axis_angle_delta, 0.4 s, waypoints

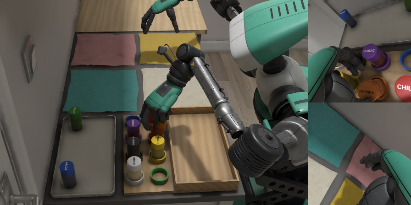R 495 -283 163, 0 0 -100, 100 0 0, 96, tips 15 -12 123, 21 106 124, 4 106 125, -13 107 122, -28 104 102. L 541 140 93, -1 -1 -100, -83 -56 2, 49, tips 13 -13 124, 24 -77 125, 6 -77 125, -10 -40 66, -21 -39 59. Base. Camera 617 1008 863, -6 -78 -63, -100 7 1

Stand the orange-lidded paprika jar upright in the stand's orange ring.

right position: 0.2 0.0 -0.1; rotation: 0.00 1.00 -0.02 0.1
left position: 0.1 -0.1 0.2; rotation: 0.87 -0.49 0.02 0.9; gripper: 5.1; thumb: 1.0 0.1 0.1; index: 0.1 0.0 0.0; middle: 0.0 0.0 0.0; ring: 0.0 0.1 0.0; little: 0.1 0.0 0.0
base: 0.0 0.0 0.0
